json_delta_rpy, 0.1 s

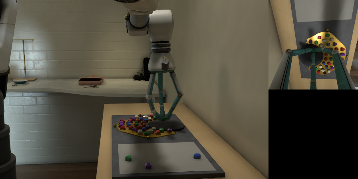R 509 138 59, 6 1 -100, -91 41 -5, 11, tips 0 -12 199, 10 6 199, -9 6 199. Base. Camera 468 -741 301, -6 98 -17, 100 6 0

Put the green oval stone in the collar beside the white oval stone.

{"arm": {"position": {"x": -6.9, "y": 11.3, "z": -0.9}, "rotation": {"roll": -0.3, "pitch": 0.3, "yaw": 4.2}, "grip": 0.00}}
